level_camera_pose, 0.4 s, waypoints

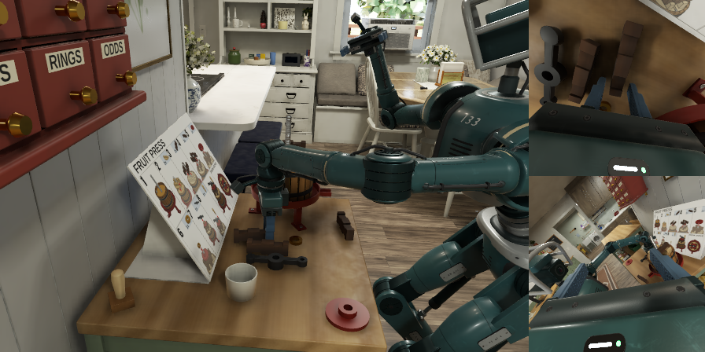R 301 104 1268, -38 7 -92, -83 41 37, 110. L 21 523 861, -1 100 -1, -10 1 99, 40. Base. Camera 550, 1 40 92, 100 -2 0
R575526567462507408417541537110 L505631465499600499490501599040 B500500500

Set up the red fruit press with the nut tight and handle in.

L505631465499600499490500599000
